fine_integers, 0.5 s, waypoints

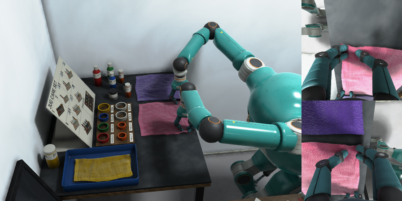R 434 -308 18, -1 0 -100, -100 1 1, 18, tips 0 -18 146, 12 18 147, -12 18 147. L 446 -96 19, 1 -1 -100, 100 -2 1, 18, tips 0 18 146, 12 -18 147, -12 -17 147. Base. Camera 717 1054 1110, -7 -79 -61, -99 11 -3
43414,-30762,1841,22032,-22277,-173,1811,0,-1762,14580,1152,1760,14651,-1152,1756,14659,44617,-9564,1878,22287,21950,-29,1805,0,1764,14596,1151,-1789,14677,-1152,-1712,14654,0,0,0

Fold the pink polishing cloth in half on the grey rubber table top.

44093,-30798,1754,22015,-22261,-204,27,0,-773,14606,1152,880,14671,-1151,812,14689,45249,-9572,1668,22309,21960,-38,0,0,761,14605,1151,-1482,14626,-1152,-849,14680,6,-1,1
